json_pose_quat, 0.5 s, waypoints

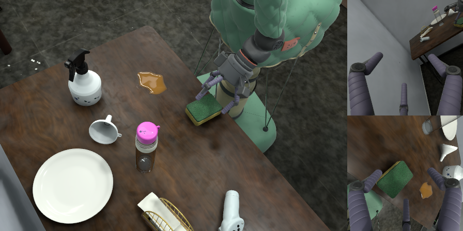R 265 -407 70, 8 -63 -77, 9 -76 64, 102. L 559 106 259, 25 -97 -7, -95 -23 -21, 102. Camera 671 -802 890, -42 30 -86, 43 90 10
{"right": {"position": [0.265, -0.407, 0.070], "rotation": [0.338, 0.939, 0.057, 0.021], "gripper": 0.102}, "left": {"position": [0.559, 0.106, 0.259], "rotation": [0.361, 0.528, -0.507, 0.578], "gripper": 0.102}}

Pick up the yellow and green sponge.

{"right": {"position": [0.266, -0.428, 0.035], "rotation": [0.338, 0.939, 0.057, 0.022], "gripper": 0.063}, "left": {"rotation": [0.361, 0.528, -0.507, 0.579]}}
